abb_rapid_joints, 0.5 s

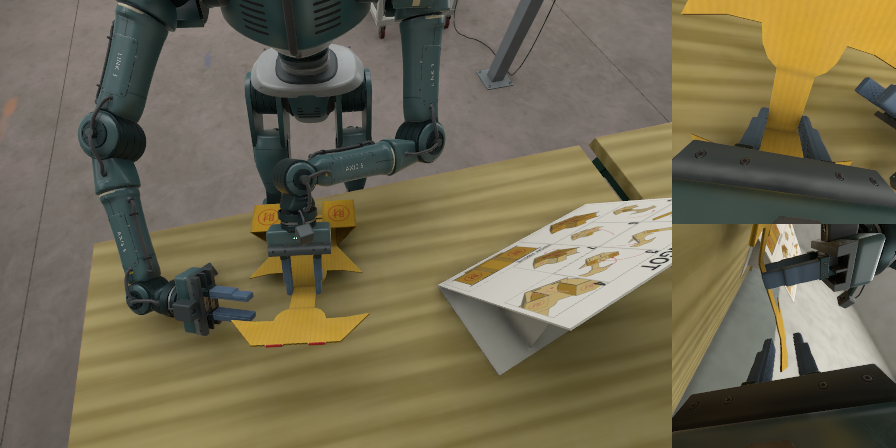R joints 56 25 -82 39 10 74 100, 584 -88 909, 18 96 22, -73 -2 69, 27. L joints 37 7 -57 95 -3 -86 58, 539 7 867, 71 3 -70, 2 -100 -2, 43. Torso joints 397. Base. Camera 723 74 1469, -46 -1 -89, 2 100 -2
T_ROB_R: MoveAbsJ [55.6,24.9,-82.3,39.2,9.9,73.8,99.7], vmax, fine, tool0;
T_ROB_R: g_MoveTo 27.0;
T_ROB_L: MoveAbsJ [37.4,7.4,-57.0,95.4,-3.4,-86.3,57.5], vmax, fine, tool0;
T_ROB_L: g_MoveTo 42.8;
Set_torso [396.8];
Set_base [0.0,0.0,0.0];

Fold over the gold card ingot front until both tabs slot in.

T_ROB_R: MoveAbsJ [56.5,21.4,-82.5,35.5,9.6,74.0,101.1], vmax, fine, tool0;
T_ROB_R: g_MoveTo 22.0;
T_ROB_L: MoveAbsJ [37.5,7.3,-56.9,95.3,-3.4,-86.3,57.4], vmax, fine, tool0;
T_ROB_L: g_MoveTo 37.9;
Set_base [-0.1,-0.2,0.0];
